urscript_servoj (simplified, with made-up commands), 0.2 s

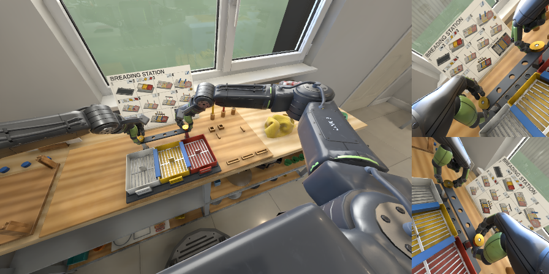R joints 88 39 -94 97 68 -53 35, 553 -99 928, 0 1 -100, 86 52 0, 30, tips 15 24 124, 24 69 125, 7 70 125, -10 41 59, -22 41 53. L joints 101 34 -112 100 61 -53 66, 558 103 927, 1 1 -100, -97 23 0, 32, tips 14 -23 124, 24 -70 125, 6 -70 125, -10 -40 61, -21 -39 55. Torso joints 403. Base. Camera 97 -27 1369, 62 -23 -75, -35 -94 0
right: servoj([1.5341, 0.6836, -1.6386, 1.6978, 1.1794, -0.9188, 0.6108])
right: rq_move(174)
right: set_thumb([0.015, 0.024, 0.124])
right: set_index([0.024, 0.069, 0.125])
right: set_middle([0.007, 0.070, 0.125])
right: set_ring([-0.010, 0.041, 0.059])
right: set_little([-0.022, 0.041, 0.053])
left: servoj([1.7660, 0.5895, -1.9547, 1.7386, 1.0626, -0.9318, 1.1586])
left: rq_move(171)
left: set_thumb([0.014, -0.023, 0.124])
left: set_index([0.024, -0.070, 0.125])
left: set_middle([0.006, -0.070, 0.125])
left: set_ring([-0.010, -0.040, 0.061])
left: set_little([-0.021, -0.039, 0.055])
set_torso([0.403])
set_base([0.000, 0.000, 0.0000])

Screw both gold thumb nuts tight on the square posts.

right: servoj([1.5076, 0.6898, -1.5970, 1.5848, 1.4943, -0.8485, 0.0417])
right: set_index([0.024, 0.068, 0.125])
right: set_middle([0.007, 0.071, 0.125])
right: set_ring([-0.010, 0.041, 0.060])
right: set_little([-0.022, 0.041, 0.055])
left: servoj([1.7504, 0.5049, -1.9283, 1.7263, 1.0071, -1.1769, 1.5093])
left: set_thumb([0.015, -0.023, 0.124])
left: set_middle([0.007, -0.070, 0.125])
left: set_ring([-0.010, -0.040, 0.063])
left: set_little([-0.021, -0.039, 0.057])
set_base([0.000, 0.000, -0.0002])
